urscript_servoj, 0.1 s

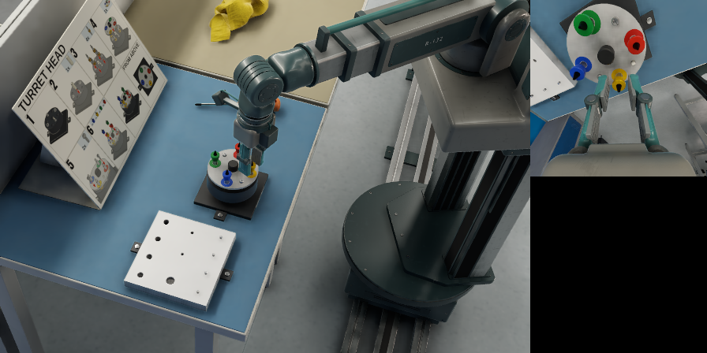R joints -24 92 49 49 0 -92 72, 559 230 908, 0 0 -100, -74 -68 0, 26. Torso joints 622. Camera 724 1187 2065, -13 -62 -78, -99 12 7
servoj([-0.4246, 1.6138, 0.049, 0.049, 0.0011, -1.6108, 1.2532])
rq_move(186)
set_torso([0.622])

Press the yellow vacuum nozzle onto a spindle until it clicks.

servoj([-0.4246, 1.6199, 0.049, 0.049, 0.0011, -1.6169, 1.2532])
rq_move(171)
